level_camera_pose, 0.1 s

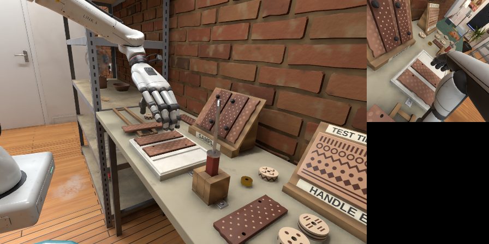R -82 233 673, 0 100 -1, 66 -1 -75, 136, tips 22 -32 165, 30 165 166, 6 166 167, -18 167 162, -40 163 134. Base. Camera 324, 2 34 94, 100 -5 0
R480558418500600499566499425136t500500500i500500500m500500500r500500500l500500500 B500500500

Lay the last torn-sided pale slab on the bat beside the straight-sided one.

R478559421498600499553500415136m500500501
